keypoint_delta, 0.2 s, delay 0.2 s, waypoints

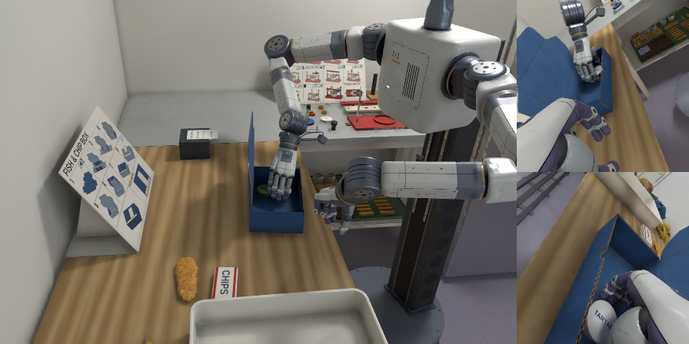R 90 776 1177, -14 99 2, -15 0 -99, 67, tips 15 6 124, 21 88 126, 4 87 126, -12 88 121, -28 93 108. L 196 656 850, 0 100 0, 35 0 -94, 34, tips 15 -22 124, 23 -72 125, 6 -71 125, -10 -40 66, -22 -39 59. Base. Camera 797, 1 51 86, 100 -1 0

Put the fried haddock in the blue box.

R499459501501499505500499496t500500500i500501500m500501500r500500500l500498501 L502501502501499495498499503t500500500i500500500m500500499r500500500l500500499 B500500501
